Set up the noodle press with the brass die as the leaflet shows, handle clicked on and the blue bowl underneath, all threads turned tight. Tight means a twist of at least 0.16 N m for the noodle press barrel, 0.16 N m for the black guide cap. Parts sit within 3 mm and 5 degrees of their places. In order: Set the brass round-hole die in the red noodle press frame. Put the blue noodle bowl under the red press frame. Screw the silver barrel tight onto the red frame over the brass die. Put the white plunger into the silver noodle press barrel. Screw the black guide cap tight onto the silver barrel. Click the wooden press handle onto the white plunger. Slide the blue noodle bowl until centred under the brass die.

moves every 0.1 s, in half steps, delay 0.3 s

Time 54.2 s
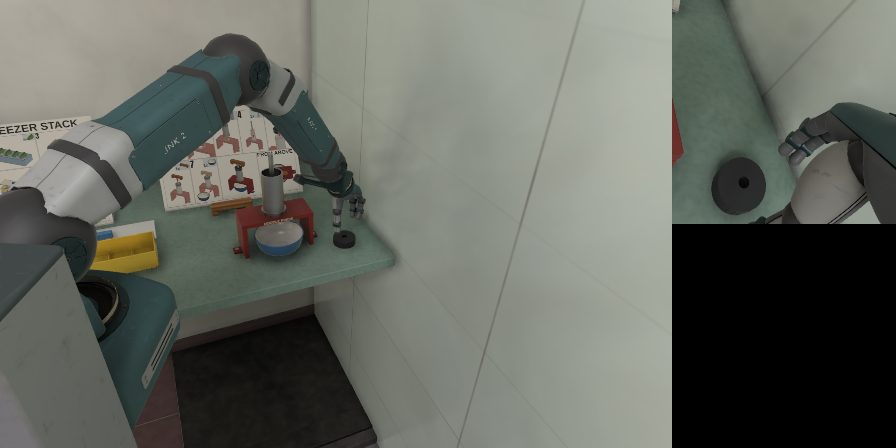C533 R513658502500600500552500585070t515504625i521589625m504589625e468544421

R498522501
R500506500
hold
hold
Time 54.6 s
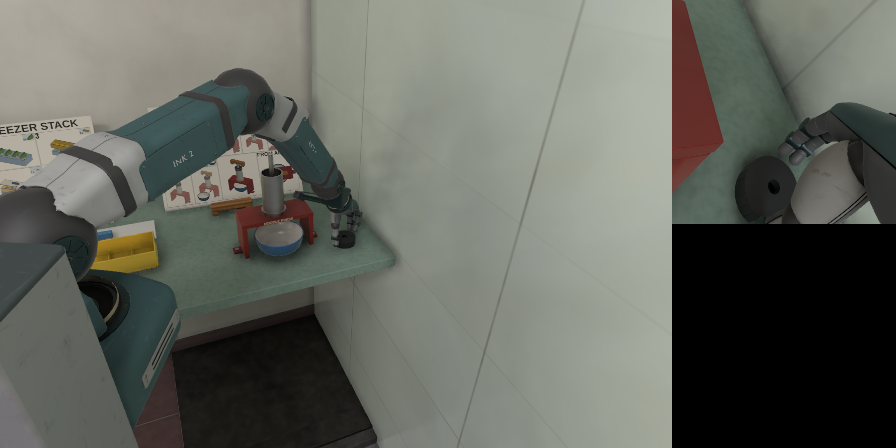C533 R512670506500600500550500586070t515504625i521589625m504589625e469556424

Rt500504500i500495500m500495500
hold
Rt500504500i500495500m500495500
Rt500504500i500495500m500495500
Rt500504500i500495500m500495500
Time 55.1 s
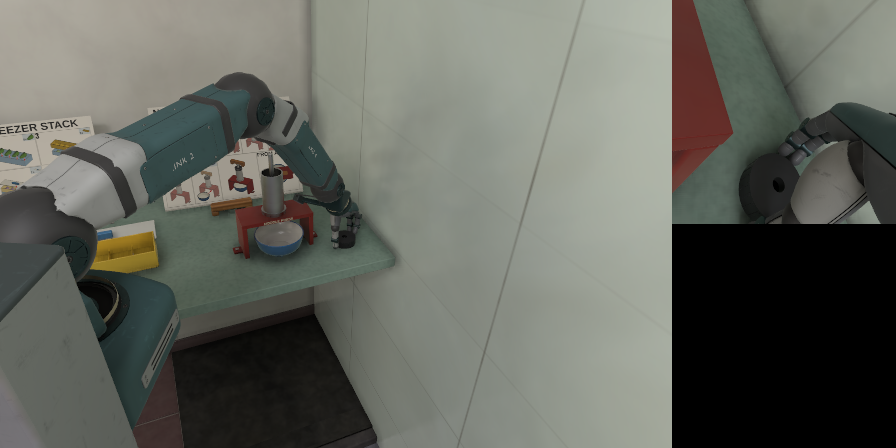C533 R512671506500600500551500586068t515505625i521588625m504588625e469557425

Ri500495500m500495500
Rt500499500i501500500m500495500
Rt500502500i500499500m500499500
Rt500509499i500495499m500499499
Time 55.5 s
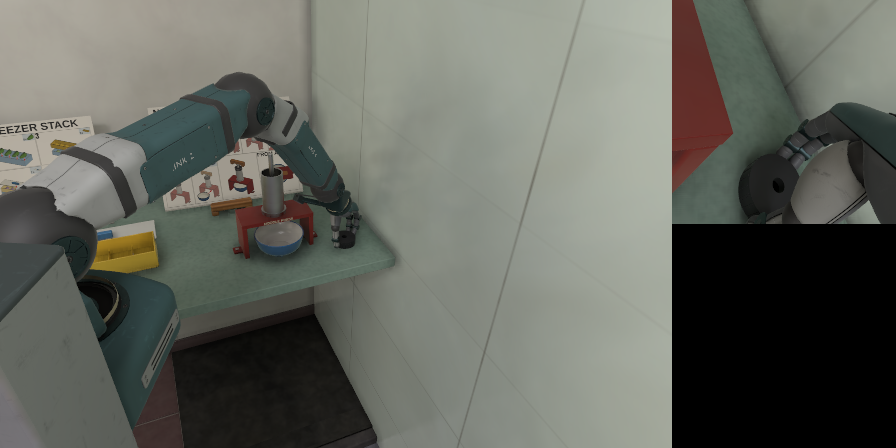C533 R512671506500600500551500586057t515509625i521582625m504582625e469557425

Rt501516499i499491499m500497499
Rt501517498i500490499m500496499
Rt501517498i500489499m500493499
Ri500488499
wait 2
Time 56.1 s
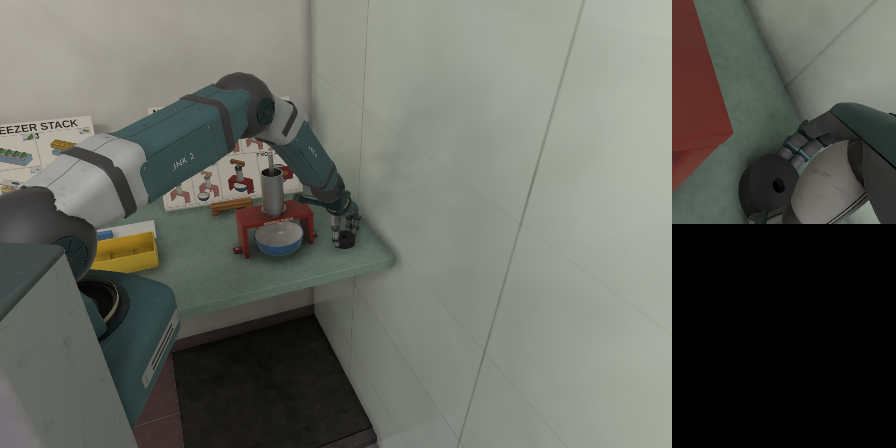C533 R512671506500600500551500586053t515512624i521580625m504580625e469557425

R500482500
R498458501
R497432502
R498412504
R494402505
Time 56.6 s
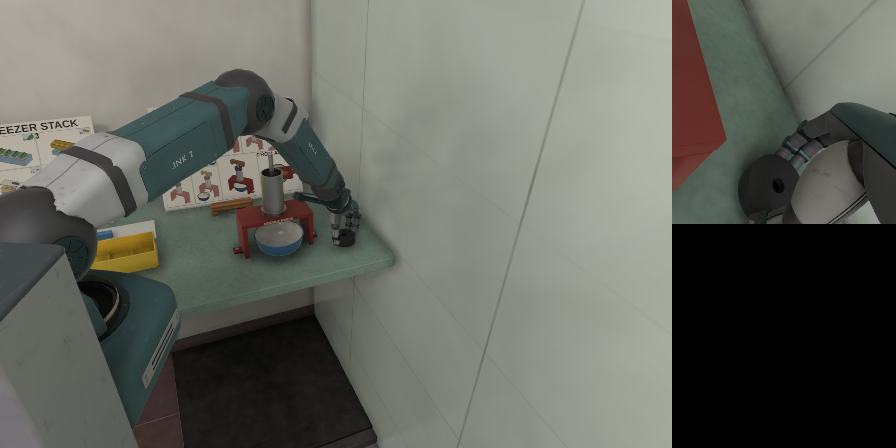C533 R512668506500600500551500586053t515511624i522579625m504579625e468556424

R489400506498498501500
R485400507
R482400506500496500500
R475400504500496500500
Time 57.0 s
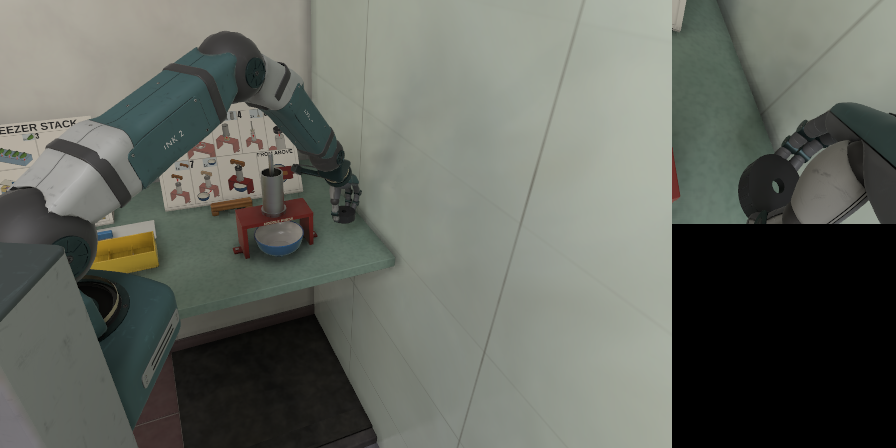C533 R511649507500600501550500586053t515511624i522579625m504579625e466542422

R470402503498496501500
R460408504498494501500
R451412503500492500500
R440418498500490500500
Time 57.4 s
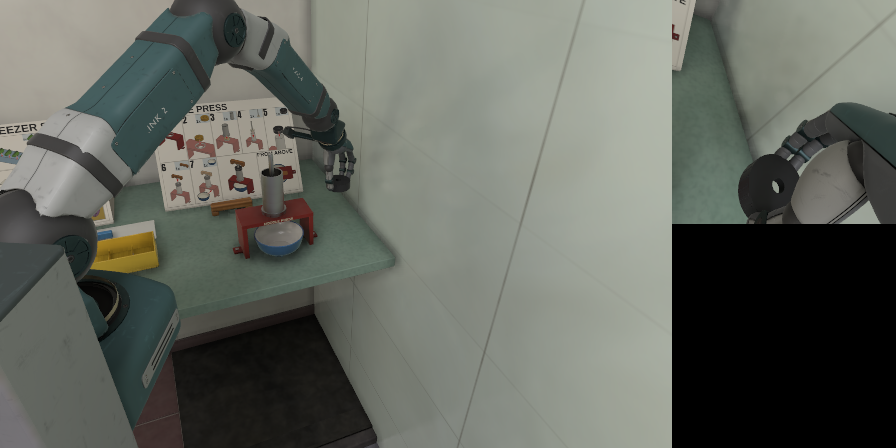C533 R506627508500600501548499588053t515511624i522579625m504579625e461527417

R429428494500490500500
R420444492498488501500
R410460489498486501500
R405478488500486500500
